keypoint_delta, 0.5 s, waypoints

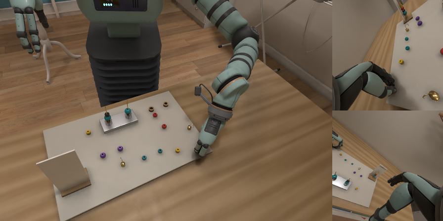R -260 266 429, 0 100 0, 13 0 -99, 81, tips 13 -10 103, 18 89 104, 3 90 105. L 142 528 310, 0 100 0, 38 0 92, 8, tips 13 -27 105, 20 -47 106, 6 -50 106. Camera 1401, 6 76 65, 100 -8 0

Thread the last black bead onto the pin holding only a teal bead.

R500500500 L500500500497500492504500508t501494498i499502499m499501499
